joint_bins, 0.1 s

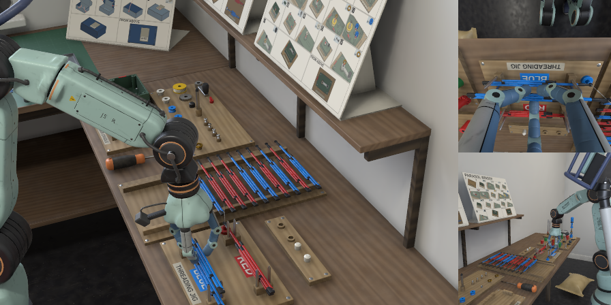R joints 26 -9 117 6 55 -88, 355 -151 74, 7 -5 -100, 50 87 -1, 17, tips 0 -15 146, 12 5 144, -18 9 148. Torso joints 25. Base. Camera 73 -1149 952, 29 80 -53, 93 -36 -4

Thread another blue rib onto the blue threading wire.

128 129 131 128 124 128 3 128 128 128 128 128 128 128 128 128 128 128 128 128
